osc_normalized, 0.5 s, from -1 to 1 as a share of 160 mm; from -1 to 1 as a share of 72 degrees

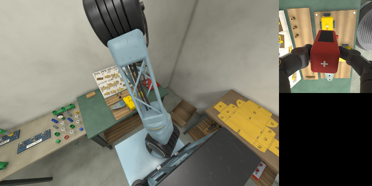R 582 -173 259, 4 -2 -100, -100 6 -4, 35, tips 0 -30 174, 30 95 176, 0 28 177, -30 94 177. Base. Camera 6 165 875, 55 -32 -77, -51 -86 0

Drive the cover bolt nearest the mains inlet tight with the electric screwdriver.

[0.001, 0.001, -0.049, 0.000, 0.000, 0.000, 0.74, 0.000, 0.000, 0.000, 0.000, 0.000, 0.000, 0.000, 0.000, 0.000, 0.000, 0.000, 0.000, 0.000, 0.000, 0.000]
